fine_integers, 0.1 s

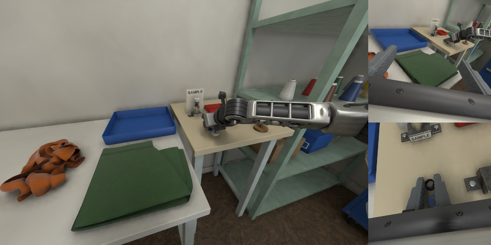R 546 -314 17, 77 -6 -64, -8 -100 0, 17. L 290 257 183, 64 -76 -7, -76 -65 2, 110. Base. Camera 124 -33 300, 81 -32 -49, -36 -93 0
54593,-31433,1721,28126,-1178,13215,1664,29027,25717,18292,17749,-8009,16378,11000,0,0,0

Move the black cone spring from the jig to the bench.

54589,-31437,1617,28136,-1193,13187,3564,29039,25709,18294,17749,-8006,16377,11000,-5,0,3
